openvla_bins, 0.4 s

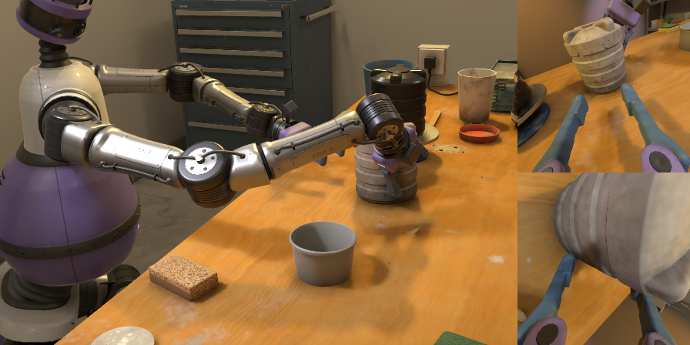R 303 -3 1279, 43 44 79, 57 -81 14, 86. L 163 -43 1434, 73 40 -55, -67 32 -67, 54. Camera 577, -6 -92 -38

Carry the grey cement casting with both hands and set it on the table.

120 120 149 124 94 124 217 128 128 128 128 128 128 138
